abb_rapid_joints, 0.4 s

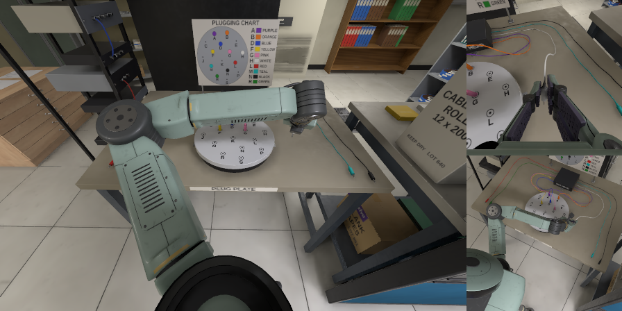R joints -32 105 76 123 112 75 -70, 705 -288 953, 63 -33 -70, -47 -88 -1, 11. Torso joints 570. Base. Camera 237 -10 1302, 70 -9 -71, -12 -99 0
MoveAbsJ [-32.0,105.3,75.8,122.7,111.9,75.1,-69.5], vmax, fine, tool0;
g_MoveTo 10.7;
Set_torso [570.2];
Set_base [0.0,0.0,0.0];

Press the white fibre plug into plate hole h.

MoveAbsJ [-45.7,96.5,76.9,129.3,129.7,59.7,-63.1], vmax, fine, tool0;
g_MoveTo 0.0;
